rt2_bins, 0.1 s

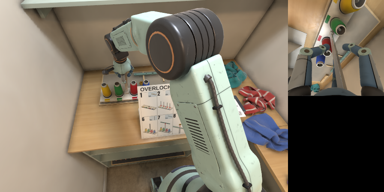R 565 248 175, 17 0 -98, 98 -2 17, 40, tips 0 -28 147, 24 14 147, -24 14 146. Base. Camera 41 201 707, 58 -7 -81, -12 -99 0

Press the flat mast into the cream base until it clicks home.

0 128 128 126 128 128 128 183 128 128 128 128 128 128 128 128 128 128 128 128
